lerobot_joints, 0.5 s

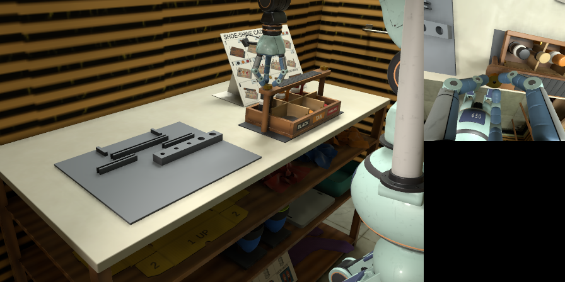R joints 7 17 109 2 47 100, 435 -56 177, -1 1 -100, -32 -95 0, 24, tips 0 -20 144, 19 6 143, -16 13 145. Torso joints 271. Base. Camera -284 920 527, 64 -64 -43, -70 -71 2
{"j1.pos": 7.4, "j2.pos": 17.0, "j3.pos": 108.6, "j4.pos": 1.8, "j5.pos": 47.3, "j6.pos": 100.3, "grip.pos": 17, "thumb_x.pos": 0.0, "thumb_y.pos": -20.0, "thumb_z.pos": 143.9, "index_x.pos": 18.6, "index_y.pos": 5.7, "index_z.pos": 143.5, "middle_x.pos": -15.8, "middle_y.pos": 13.4, "middle_z.pos": 144.7, "t1.pos": 271.2, "forward.pos": 0.0, "left.pos": 0.0, "turn_left.pos": 0.0}

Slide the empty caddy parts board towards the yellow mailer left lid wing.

{"j1.pos": 7.4, "j2.pos": 15.7, "j3.pos": 107.8, "j4.pos": 1.7, "j5.pos": 49.3, "j6.pos": 100.3, "grip.pos": 23, "thumb_x.pos": 0.0, "thumb_y.pos": -23.8, "thumb_z.pos": 145.9, "index_x.pos": 21.8, "index_y.pos": 11.5, "index_z.pos": 146.3, "middle_x.pos": -21.7, "middle_y.pos": 13.1, "middle_z.pos": 146.3, "t1.pos": 271.2, "forward.pos": 0.0, "left.pos": 0.2, "turn_left.pos": 0.0}
